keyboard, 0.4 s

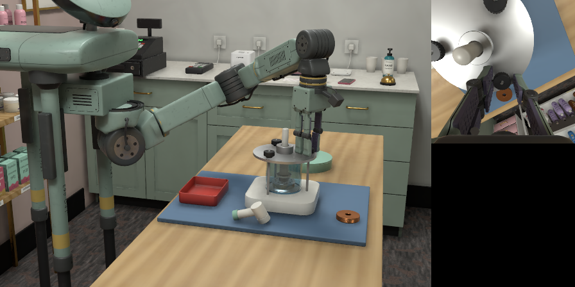R 230 399 1355, 0 100 1, 76 0 65, 31. Base. Camera 564, 0 28 96, 100 0 0

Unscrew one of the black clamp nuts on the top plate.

> s1 e48
